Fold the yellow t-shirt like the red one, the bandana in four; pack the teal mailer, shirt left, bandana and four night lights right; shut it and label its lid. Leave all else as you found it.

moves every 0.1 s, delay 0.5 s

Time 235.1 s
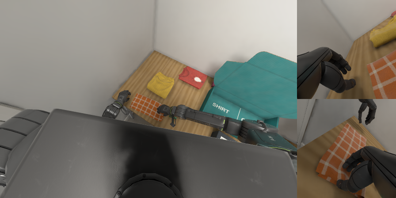C565 R525679302500600500415500553028t512520604i517559605m503560605r489560602l476561591e603599260 L463671334520588544481547414019t513477604i517445605m504445605r490445602l477442592e425616230

R500502500
R500502500
R500502499
R500503499
Rt501503500i500499500m500499500r500495500l500495500
R499502500t501508499i500496500m500498500r500494500l500494500
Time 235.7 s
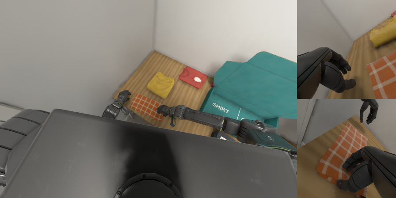C565 R525680302500600500415500553028t512519604i517559605m503560605r489560602l476561591e602599260 L463671334520588544481547414019t513477604i517445605m504445605r490445602l477442592e425616231

Rt502514497i500494499m500497499
R499502500t502519494i500490497m500495498r500497500l501497500
R499501500t501516494i500490497m500495498r500497500l501498500
R498501500t500509497m500496500l500498500
R498501500i500496499m500497500r500498500l500498500
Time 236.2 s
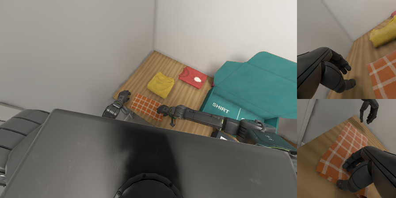C565 R525681302500600500415500553026t512520604i517559605m503559605r489557602l476559591e602600261 L463671334520588544481547414019t513477604i517445605m504445605r490445602l477442592e425616231

R498501500t500505498i500495499m500497500r500498500l500497500
R498501500t500506498i500494499r500497500
R498502501m501497500l500498500
Rr500498500l500498500
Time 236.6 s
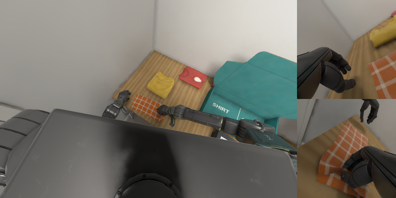C565 R525681302500600500415500553001t514538600i517550603m503553603r489552602l477554591e602600261 L463671334520588544481547414019t513477604i517445605m504445605r490445602l477442592e425616230

Rt500505499m500498500r500498500l500498500
Rt500503499i500496499
R499502499t499501500i500498500l500499500
Rt499500501i500499501m500500501r500499500l500499500
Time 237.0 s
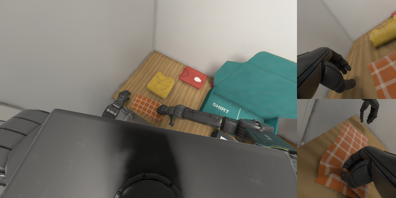C565 R524681303500600500415500553000t514537600i518549603m503551604r489550602l477551591e601600261 L463671334520588544481547414019t513477604i517445605m504445605r490445602l477442592e425616231

Rt499498501i500500501m500501501
Rt499498501i500501501r500498500l500499500
Rm500501501l500498500
R500500499t500498501
R500500499499500498500t500498501i500502501
R499501500496500495500t500498501
R499501500494500492500t500498501i500503501l500501500
R499501500493500490500r500502500l500503500
R501501499494500491500t500493500i500508501m500506501r500509500l500508500
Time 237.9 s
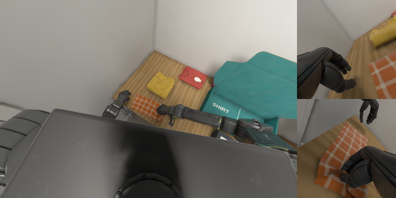C565 R524681303500600500415500553002t513533603i518547604m503549604r489546602l477548591e601600261 L463671334520588544481547414019t513477604i517445605m504445605r490445602l477442592e425616231

R502501498496500493500t500495500i500506501m500504501r500505500
R503501497t500494500i500509501m500507501r500508500l500507500
R504501497500500499500i500509501m500507501
R504501496501500501500t500495500i500512501m500510501r500507500l500506500
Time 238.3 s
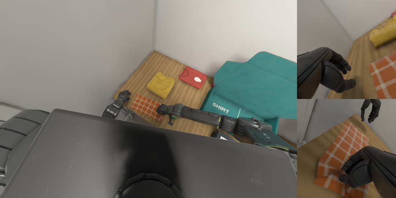C565 R523681303504600497415505553004t513531604i517547604m503549604r489545602l477547591e600600263 L463671334520588544481547414019t513477604i517445605m504445605r490445602l477442592e425616231

R504502496502500503500t500497500i500511501r500503500l500503500
R503502497503500505500t500495500i500513501m500511501r500505500l500505500
R503503497505500508500i500512501m500509501
R503504498506500509500i501511501m500508501l500503500
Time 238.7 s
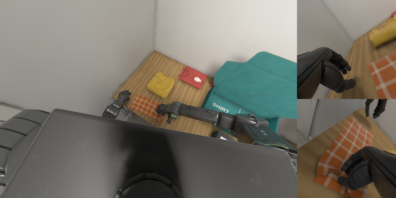C565 R524681303512599492416515552014t513525604i517551604m503552604r489553602l477555591e598600266 L463671334520588544481547414019t513477604i517445605m504445605r490445602l477442592e425616231

R503505498506500510500
R502505498506500509500m500503501
R501504498505500507500t500505500i500500501m500501501r500498500l500498500
Rt501511498i499493500m500497500
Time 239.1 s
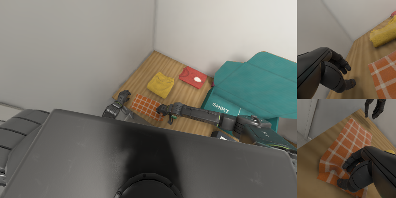C565 R525681302509599494416511553026t513521604i517558604m503560604r489559602l477560592e600599264 L463671334520588544481547414019t513477604i517445605m504445605r490445602l477442592e425616231

R500505499502499502500t502518496i499488499m500494499
R500505500t502521494i500489498m500494499
Rt500494501i500501500m500498500r500502500l500502500
Rt499484504m500500501
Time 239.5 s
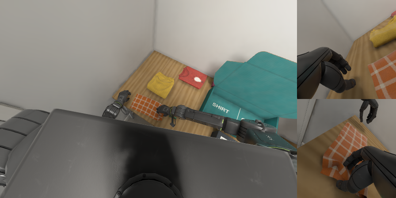C565 R526681302498600500415498553036t513518604i518567605m504566605r489562602l477563592e602599260 L463671334520588544481547414019t513477604i517445605m504445605r490445602l477442592e425616231

Rt499485503i500505501
Rt499487503i500504501
Rt499485503i500502501
Rt499484502i501500500
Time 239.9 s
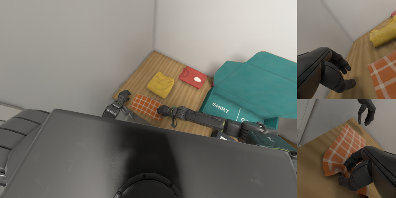C565 R525681302495600503415494552015t514532601i517558605m504561604r489560602l477561592e603600259 L463671334520588544481547414019t513477604i517445605m504445605r490445602l477442592e425616231

R503503498500501500500t499483502
Rt499488502i500497500m500498500r500498500l500498500
Rt499498501i499497500m500499500r500493500l500494500
R502503498501500501500t500506499i499495499m500498499
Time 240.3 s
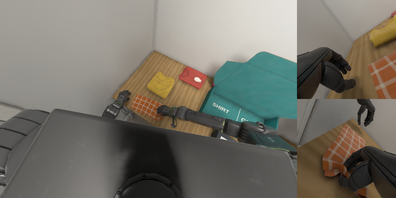C565 R526681302494600504415493552021t513527603i517561605m504560605r489562602l477563592e603600259 L463671334520588544481547414019t513477604i517445605m504445605r490445602l477442592e425616231

R500503499t501513497i500492498m500496499l500496500
R498502501501500502500t501516495i500491497m500495498
R497501502501500502500t501515496i500493498m500495499r500499500l500498500
R497500501501500502500i500495499m500496499r500498500l500497500
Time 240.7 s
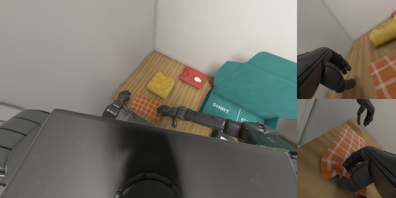C565 R526681302494600503415493553026t513523603i518561605m504560605r489561602l477563592e603600258 L464671334520588544481547414019t513477604i517445605m504445605r490445602l477442592e425616231

R497500501502500502500i500495499m500497500r500497500l500497500
R497501500502500502500t501506498i500494499m500497500r500496500l500497500
R498501501502500503500m500497500l500497500
R498501501502500503500t501507497i500494498m500496499r500497500
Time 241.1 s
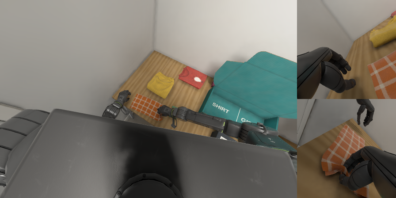C565 R525681302493600504416492553008t514534601i517553604m504556604r489555602l477557592e603600258 L463671334520588544481547414019t513477604i517445605m504445605r490445602l477442592e424616231

R497501501502500503500t501508497i499493498m500496499l500498500
R497501501502500502500
R497501501r500499500
R497501501t501509496i500492498m500496499r500499500l500499500
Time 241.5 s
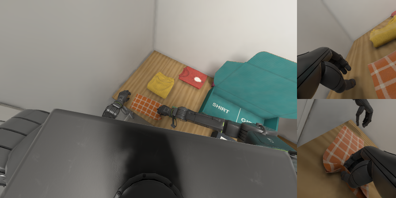C565 R525681303491599505416489553001t514538600i518550604m504553604r489552602l476554592e603600257 L463671334520588544481547414019t513477604i517445605m504445605r490445602l477442592e425616231

Rr500499500
Rr500499500l501498500
Rt501510496r500498500
R499502499i500492497m500496499
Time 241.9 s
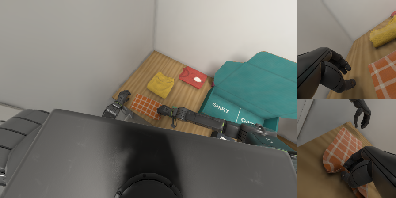C565 R524681303487599508416485552000t514538601i517550604m504551604r489549602l476551592e602601257 L463671334520588544481547414019t513477604i517445605m504445605r490445602l477442592e425616231

Rt501511496l500499500
hold
Ri499491497
hold
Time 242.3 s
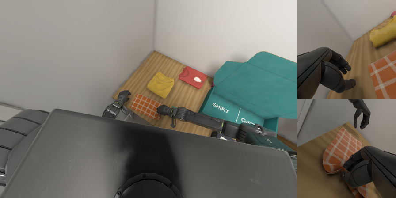C565 R523681304487599508416485552000t514538601i517549604m503550604r489548602l477550592e602601257 L463671334520588544481547414019t513477604i517445605m504445605r490445602l477442592e425616231

Rm500495498
Rt501511495r500499500
R499499500l500499500
R499498500
R497495500
R495490501499499500500i500490497
R493484503499498499500
R491481504
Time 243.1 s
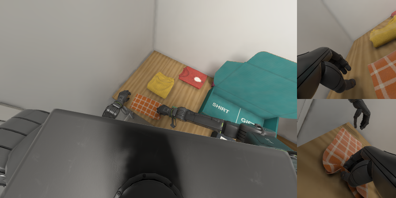C565 R523681304487599508416484552000t514538601i517550605m503550604r489546603l477548592e602601257 L463671334520588544481547414019t513477604i517445605m504445605r490445602l477442592e425616231

R489481505499498498500t501512495i500490496r500499500
R488481505499498498500
R486482506499498497500l500499500
R484482507498498497500i500489496m501495498
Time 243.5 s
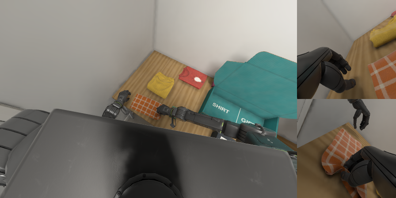C565 R522680304487599508416485552000t514538601i517550605m503549604r489546603l477547592e602601257 L463671334520588544481547414019t513477604i517445605m504445605r490445602l477442592e425616230

R483484508498498497500
R482486508498498497500i499489496
R482488507499498497500
R481490507499498497500
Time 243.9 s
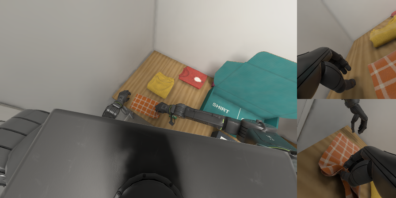C565 R519674306489599506415487551000t514538602i517550605m503549604r489545603l477547592e602599261 L463671334520588544481547414019t513477604i517445605m504445605r490445602l477442592e425616231

R481492508498498497500t501512494
R480493509498498497500
R480494509498498497500
R480496509499498497500
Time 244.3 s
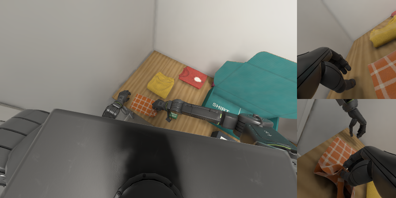C565 R514669308492600504413491549000t514538602i518550605m503549605r489545602l477546592e600598266 L463671334520588544481547414019t513477604i517445605m504445605r490445602l477442592e425616230

R481496508499499497500
R485498506
R489498504
R495499502500499499500
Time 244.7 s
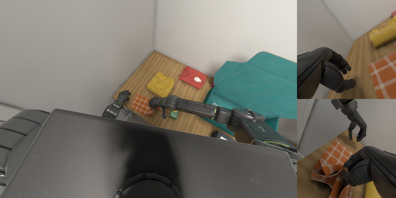C565 R508666311496600502412495547000t514538602i517550605m503549604r489545602l477546592e595598272 L463671334520588544481547414019t513477604i517445605m504445605r490445602l477442592e425616230

hold
hold
hold
hold
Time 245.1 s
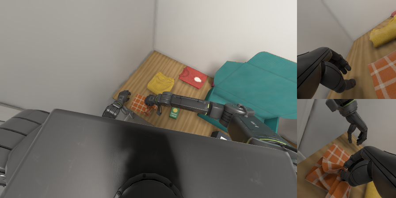C565 R502665314499600500411499546000t514538602i517550605m503549604r489545602l477546592e589599277 L463671334520588544481547414019t513477604i517445605m504445605r490445602l477442592e425616230

hold
R498500500500500499500 L498499497
R496500501499500498500 L496498495
R492501503497500495500 L492496490500501501500
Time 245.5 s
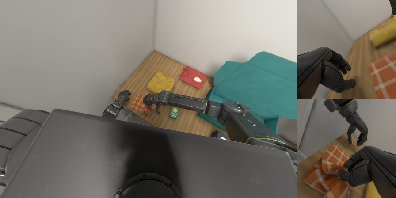C565 R500665315500600500411500545000t514538602i517550605m503549604r489545602l477546592e587599278 L463671334520588544481547414019t513477604i517445605m504445605r490445602l477442592e425616230

R489501504496500493500 L488495486
R486503505496500491500 L485494482499501501500
R485503506496500490500 L483494479499501501500
R485504506496500490500 L482493478499502501500
R486504506495499490500 L482493478499502501500
R486505505495499490500 L481493478499502501500
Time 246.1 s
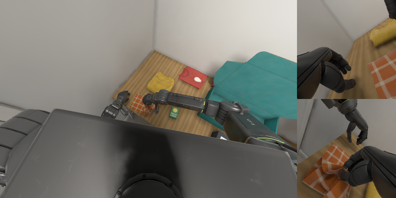C565 R499665316503600498411504545000t514538602i517550605m503549604r489545602l477546592e585599279 L462670332520588543480547414019t513477604i517445605m504445605r490445602l477442592e424615229

R487505506495499490500 L482493479499501502500
R487506505495500490500 L483494479499501502500
R488507505496500490500 L485494481
R488508505496500490500 L488496485500501501500
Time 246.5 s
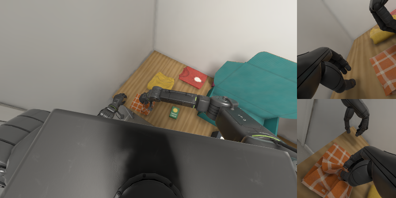C565 R494666318514599493412516544000t514538602i517550605m503549604r489545602l477546592e577598285 L456668325520589542479546414019t513477604i517445605m504445605r490445602l477442592e418611224

R488509505496500490500 L492497489
R489510505496500490500
R489511505496500490500e460501498
R490512504496500490500 L500499498
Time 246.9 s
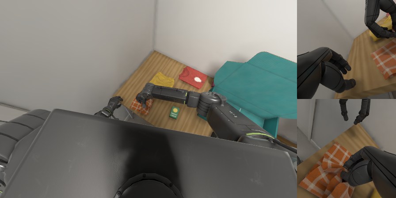C565 R490669320526596487414529542000t514538602i517550605m503549604r489545602l477546592e566597289 L450666318519589541477544413019t513477604i517445605m504445605r490445602l477442592e412605219

R491511503496500491500
R493509502497500493500
R495506501498500495500
hold
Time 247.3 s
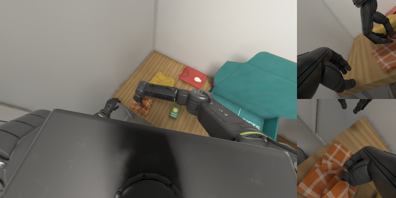C565 R487672322537591482418541540000t514538602i517550605m503549604r489545602l477546592e555596291 L447666315519590540476544414019t513477604i517445605m504445605r490445602l477442592e410602216

hold
hold
hold
hold
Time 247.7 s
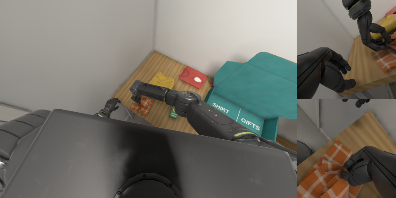C565 R484676323546586477423551538000t514538602i517550605m503549604r489545602l477546592e542596290 L447666315519590540476544414019t513477604i517445605m504445605r490445602l477442592e410602216

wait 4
R501500500
R499500501501500501500
R497500502502500503500
R495500502502499505500
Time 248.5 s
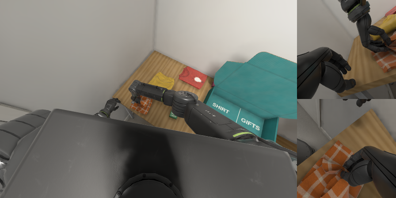C565 R483676323547585477424553538000t514538602i517550605m503549604r489545602l477546592e538596289 L447666315519590540476544414019t513477604i517445605m504445605r490445602l477442592e410602216

R494500503503499507500
R493501503503500507500
R493501504504500507500
R492501504504500507500
R493501504504500507500
R493500504503500507500
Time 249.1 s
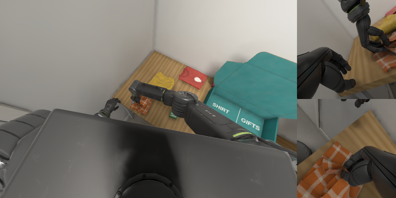C565 R482676324545587478422550538000t514538602i517550605m503549604r489545602l477546592e538596289 L447666315519590540476544414019t513477604i517445605m504445605r490445602l477442592e410602216

R495500503502500506500
R496500501502500504500
R498500500
hold
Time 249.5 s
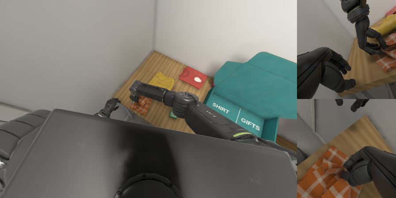C565 R480677325538591482419542540000t514538602i517550605m503549604r489545602l477546592e539597289 L447666315519590540476544414019t513477604i517445605m504445605r490445602l477442592e410602216

hold
hold
R497500500502500504500t501510496i500490497m500496499
R493500502504500508500t500502499i500495498m500499499r500503500l500504500
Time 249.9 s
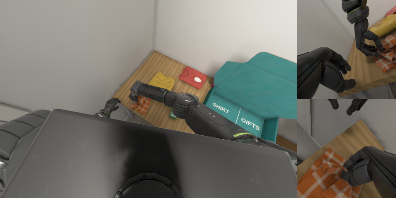C565 R477678327532593484416536541000t514538602i517550605m503549604r489545602l477546592e540598288 L447666315519590540476544414019t513477604i517445605m504445605r490445602l477442592e410602216

R492500502505500512500t499490502i500502500m500504500r500509500l500507500
R494500502506500513500t498489502i500502500m500502500r500507500
R496500502507500514500t499483502i500509500m500507501r500509500l500507500
R496500502507500514500t499493501i500503500m500502500r500503500l500504500
R496502501506500513500t500492500i500507500m500507500r500507500l500508500
